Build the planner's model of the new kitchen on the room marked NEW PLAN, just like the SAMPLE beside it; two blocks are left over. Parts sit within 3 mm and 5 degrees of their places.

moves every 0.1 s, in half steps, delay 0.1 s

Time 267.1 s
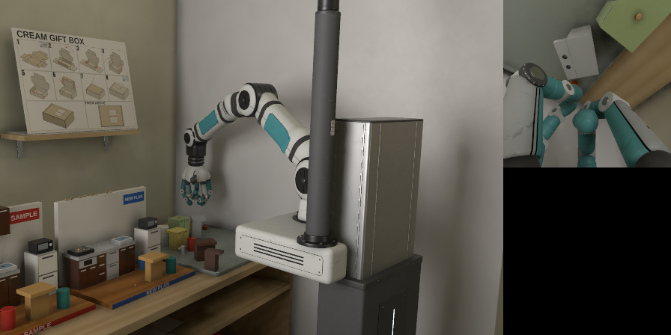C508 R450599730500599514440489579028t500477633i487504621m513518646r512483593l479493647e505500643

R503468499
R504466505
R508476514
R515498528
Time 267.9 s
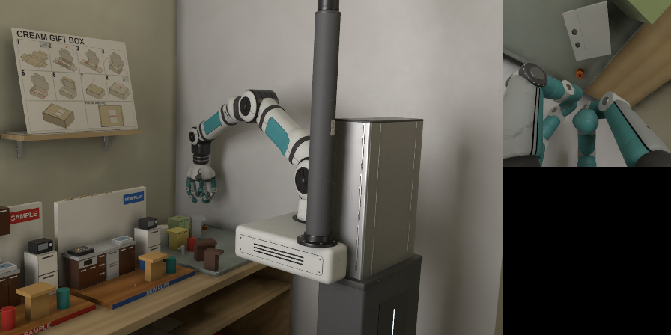C508 R455600739500599513440489580028t500477633i487504621m513518646r512483593l479493647e506505647

R516552517
R510544511
R507536507
R505532503
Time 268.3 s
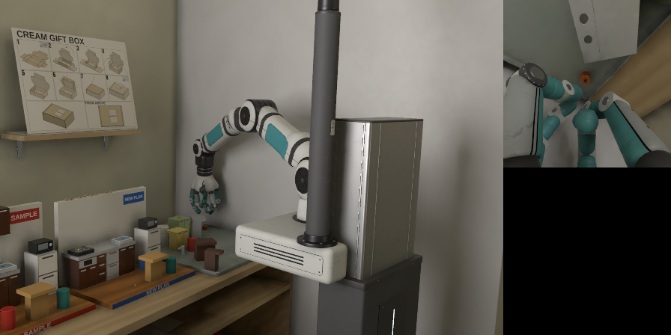C508 R457611743500599513440489579028t500477633i487504621m513518646r512483593l479493647e506512651

R503526499
R501514498
hold
hold
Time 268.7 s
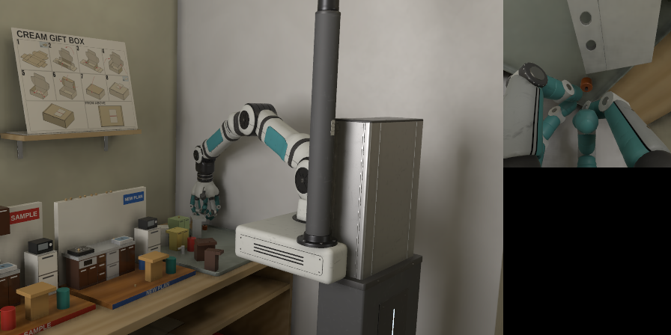C508 R458615743500599514440489579028t500477633i487504621m513518646r512483593l479493647e505515652

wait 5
R502510497
R502522497
R502528497
R502524497
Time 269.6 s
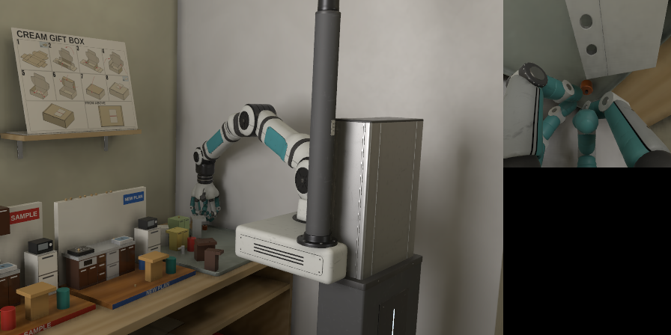C508 R458618743500599514440489579028t500477633i487504621m513518646r512483593l479493647e505516653

R502518497502498501500
R501514498
R501510498500500500500
R501506498
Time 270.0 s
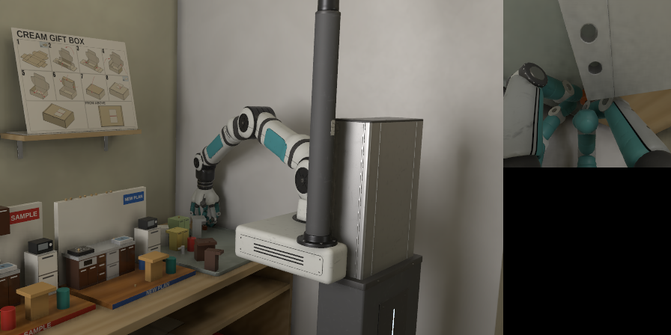C508 R458623743499599514440488579028t500477633i487504621m513518646r512483593l479493647e505519653

hold
hold
hold
Rm497496500l505502500
hold
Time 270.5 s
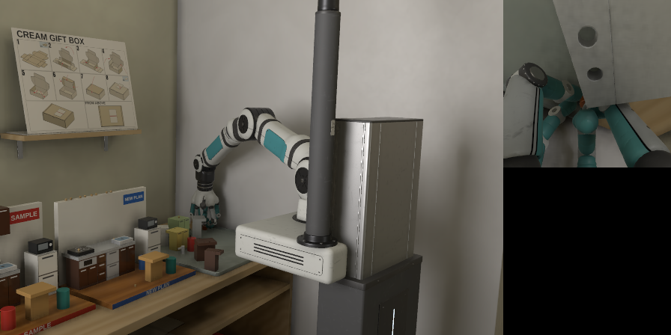C508 R458624743500599514440489579028t500477633i487504621m513518646r512483593l479493647e505519654

Rm497496500l505502500
Rm497496500l505502500
Rm497496500l505501500
Rm497496500l505501500
